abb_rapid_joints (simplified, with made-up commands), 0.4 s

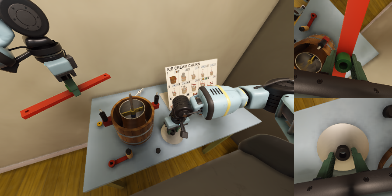R joints 110 54 -106 123 -107 74 -109, 403 -239 34, 0 -1 -100, 0 100 -1, 40. L joints 132 29 -84 87 101 -103 0, 542 147 315, 0 0 -100, 86 51 0, 32. Torso joints 384. Base. Head -18 45. Camera 200 -24 549, 67 -21 -71, -30 -95 0
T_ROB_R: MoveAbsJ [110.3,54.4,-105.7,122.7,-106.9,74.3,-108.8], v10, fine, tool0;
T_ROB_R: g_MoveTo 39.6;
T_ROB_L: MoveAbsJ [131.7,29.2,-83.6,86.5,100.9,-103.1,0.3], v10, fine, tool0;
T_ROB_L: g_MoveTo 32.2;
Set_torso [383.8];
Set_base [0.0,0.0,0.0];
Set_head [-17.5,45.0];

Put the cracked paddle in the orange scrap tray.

T_ROB_R: MoveAbsJ [116.7,55.2,-100.1,125.8,-97.9,81.4,-97.1], v200, fine, tool0;
T_ROB_L: MoveAbsJ [131.8,29.2,-83.5,86.5,100.9,-103.2,0.2], v10, fine, tool0;
T_ROB_L: g_MoveTo 0.2;
